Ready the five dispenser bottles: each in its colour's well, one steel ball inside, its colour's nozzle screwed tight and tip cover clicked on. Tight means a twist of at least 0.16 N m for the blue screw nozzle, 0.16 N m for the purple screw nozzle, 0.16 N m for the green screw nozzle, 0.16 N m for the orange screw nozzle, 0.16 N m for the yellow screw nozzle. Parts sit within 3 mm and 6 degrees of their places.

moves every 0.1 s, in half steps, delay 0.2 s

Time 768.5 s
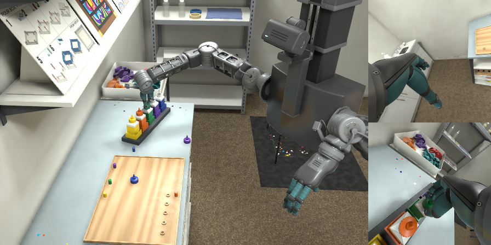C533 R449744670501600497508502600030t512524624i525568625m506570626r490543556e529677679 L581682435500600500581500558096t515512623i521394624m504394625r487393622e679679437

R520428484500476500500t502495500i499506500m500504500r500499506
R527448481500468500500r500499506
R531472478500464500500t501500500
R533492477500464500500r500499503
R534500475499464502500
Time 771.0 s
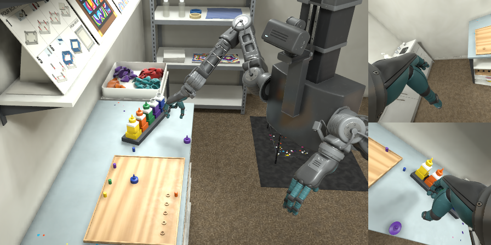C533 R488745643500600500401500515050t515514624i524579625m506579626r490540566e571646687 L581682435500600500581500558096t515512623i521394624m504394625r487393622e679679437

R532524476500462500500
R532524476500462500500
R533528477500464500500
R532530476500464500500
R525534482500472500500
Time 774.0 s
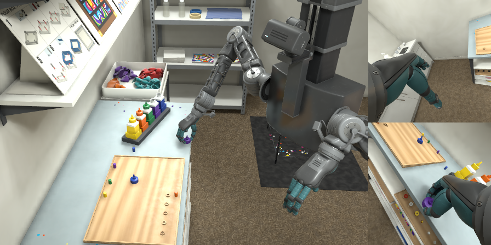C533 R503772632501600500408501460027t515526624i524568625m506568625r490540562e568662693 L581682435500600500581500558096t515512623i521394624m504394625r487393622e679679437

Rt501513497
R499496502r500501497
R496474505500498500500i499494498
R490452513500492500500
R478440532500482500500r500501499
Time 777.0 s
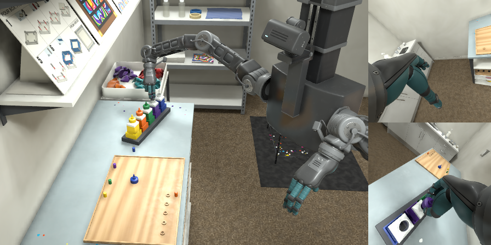C533 R456737686500600500499500400027t514525624i524567625m506568625r490543555e527660674 L581682435500600500581500558096t515512623i521394624m504394625r487393622e679679437

hold
R500512500498500499500
R502522501
R504526502498500499500
R501518503
R499516502
R500516500
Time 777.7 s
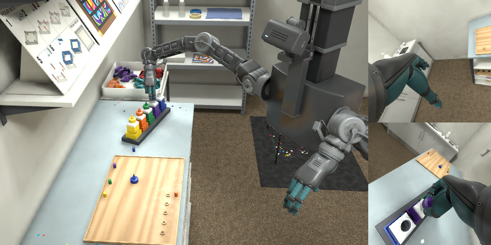C533 R457741686501600499499499400027t514525624i524567625m506568625r490543555e526662674 L581682435500600500581500558096t515512623i521394624m504394625r487393622e679679437

hold
hold
Rt501515496i499493498m500491497
Rt501513497i499494498m500492497
R498502499500506500500
R499502497500536500500
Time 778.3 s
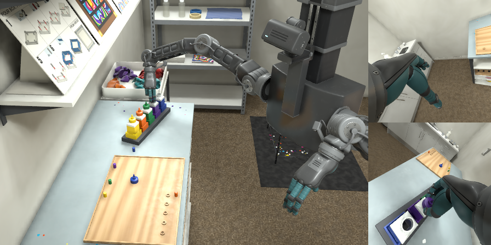C533 R457743686501600499499499400027t514525624i524567625m506568625r490543555e526664675 L581682435500600500581500558096t515512623i521394624m504394625r487393622e679679437

R499502497500570500500t501515496e528428496
R500502500498594499500t502517496i499493499m500491497
R501502503498606499500t502515497i499494499m500492498
R502502501500612500500t502517496i499493498m500491497
R502504501501612498500t503519495i499492498
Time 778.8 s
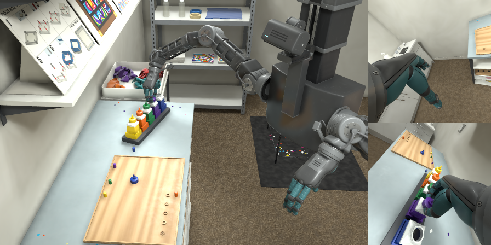C533 R456743686501600498449499414027t514525624i524566625m506567625r490543555e531652674 L581682435500600500581500558096t515512623i521394624m504394625r487393622e679679437

R502504501501612498500t503520495m499489496
R501502503501612498500
R500502500501610498500
R500504500503610499500
R500504500503596499500
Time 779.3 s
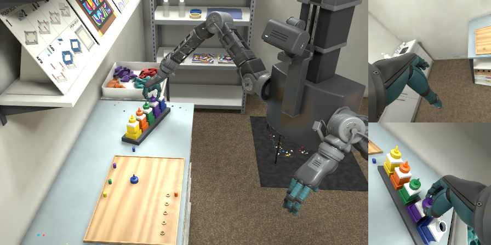C533 R457743686500600498400500498027t514526624i524567625m506568625r490543555e540633667 L581682435500600500581500558096t515512623i521394624m504394625r487393622e678679437

R501504498503574499500
R501504498501558498500
R498504499501552498500e439496409
R496504500500558500500e461506449
R498504499501576498500e484514497
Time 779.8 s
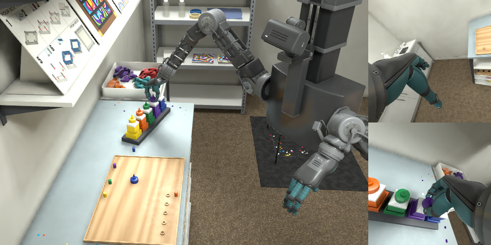C533 R457743687500600499424501565027t515526624i524567625m506568625r490543555e530626649 L581682435500600500581500558096t515512623i521394624m504394625r487393622e678679437

R500504500501590498500
R499506497499600497500e488540545
R499506497499596497500e485550552
R501504498499564497500
hold
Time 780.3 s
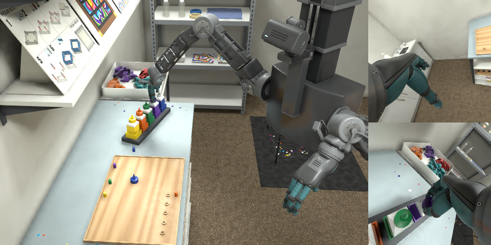C533 R457744686500600499490501599027t515526624i524567625m506568625r490543555e524630646 L581682435500600500581500558096t515512623i521394624m504394625r487393622e679679437

hold
hold
R501500498500500500500
hold
R500502500
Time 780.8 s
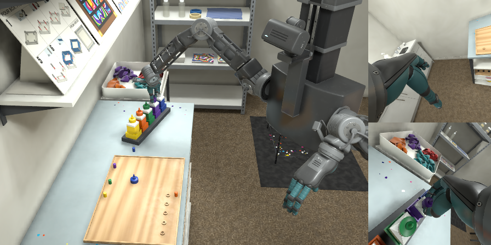C533 R457744686501600500509500600027t515526624i524567625m506568625r490543555e522635649 L581682435500600500581500558096t515512623i521394624m504394625r487393622e679679437

hold
Rt501518494i499491497m500490496
R497504501t500509498i499496499m500495498
R495504502500496500500t500499500i500501500m500501500
R495504502t500498500i500503500m500503500
R496504500497494501500t500496500i500505500m500504500
R496502500499494502500t500490500i500512500m500511500r500499503
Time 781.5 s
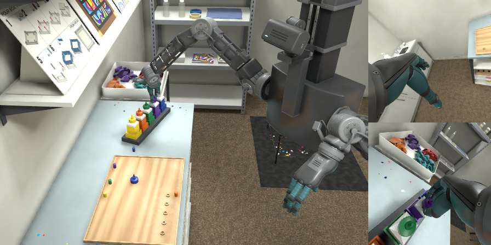C533 R457744686501600500509500600030t515524624i524568625m506568625r490543555e522634649 L581682435500600500581500558096t515512623i521394624m504394625r487393622e679679437

R496498500500492500500i500510500m500509500r500499505
R497498501500464500500t500494500r500499506e524490521
R498500504499424502500r500499506
R501500503499398502500r500499505e563474546
R500498500500392500500
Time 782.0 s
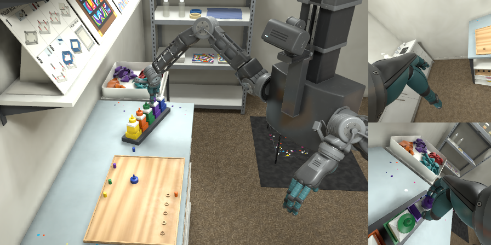C533 R457744686501600499490501600050t515514624i524580625m506579625r490542561e524634651 L581682435500600500581500558096t515512623i521394624m504394625r487393622e679679437

R501502498500390500500r500499502
R500502500499390502500
R500500500499390502500
R499498502499392502500t500501500e485502489
R499498502499392502500
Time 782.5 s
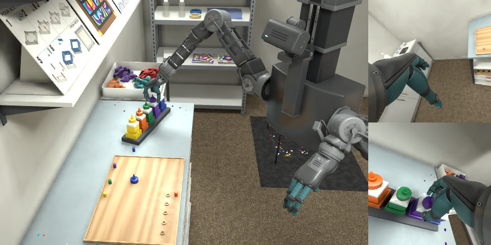C533 R457744686501600499412501548051t515514624i524580625m506579625r490540566e537629661 L581682435500600500581500558096t515512623i521394624m504394625r487393622e679679437

R500500500498392499500
R500500500500392500500
R499500502499390502500
R499500502497390501500
R500500500498390499500
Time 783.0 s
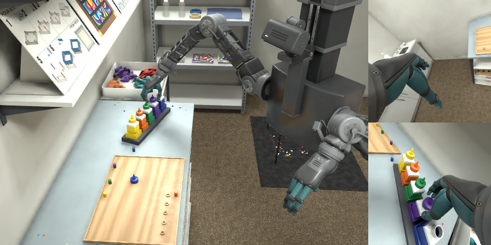C533 R457744686501600500411501454050t515514624i524580625m506579625r490540566e532635662 L581682435500600500581500558096t515512623i521394624m504394625r487393622e679679437

R501500498500392500500e463586521
R501502498500394500500
R502500501498418499500
R501500503498458499500
R500500500500486500500
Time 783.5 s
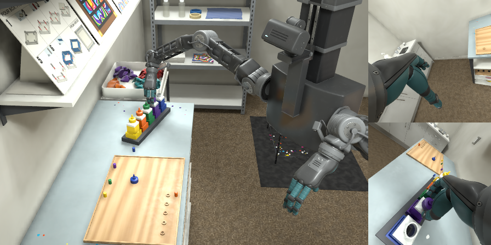C533 R456744686500600500488500401050t515514624i524580625m506579625r490540566e524656669 L581682435500600500581500558096t515512623i521394624m504394625r487393622e679679437

hold
hold
R500500500
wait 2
R499498502t500512500i500488500m500489500
R499496502500502500500
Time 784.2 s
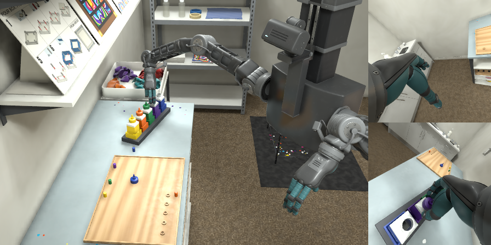C533 R457744686501600500500500400050t515514624i524580625m506579625r490540566e522661670 L581682435500600500581500558096t515512623i521394624m504394625r487393622e679679437

R499498502500504500500t500511500i500488500m500488500
R499498502t500510500i500490500m500489500
R500498500500504500500t500505498i499498499m500498499
R500500500502512501500t501514496i498496498m500496497r500500497
R498502499500548500500t502522492i498494497m500493495e514454493
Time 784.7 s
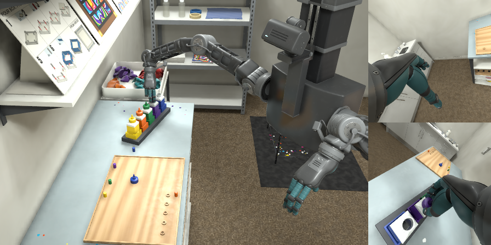C533 R456743687500600499498499400028t515524625i525566626m506567626r490540566e522661670 L581682435500600500581500558096t515512623i521394624m504394625r487393622e679679437

R498500499500586500500t502520494i499492498r500500497
R499500502500608500500t502517496i499491498m500490497r500500497
R501500503500612500500t502518496i499489498m500488497r500500497
R501500503500612500500t503519494r500500497e534420471
R502500501502612501500t503520494r500501497
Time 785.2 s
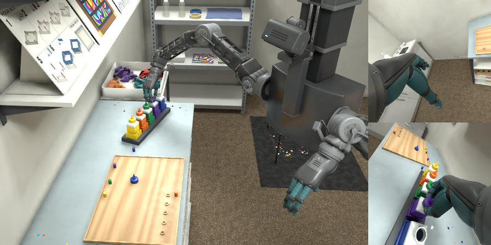C533 R456744686501600500439500420027t514526624i524567625m506569625r490540561e527647668 L581682435500600500581500558096t515512623i521394624m504394625r487393622e679679437

R502500501502612501500m499489496
R500500500500610500500
R499502502500610500500r500501498
R499502502503612499500
R502502501503612499500
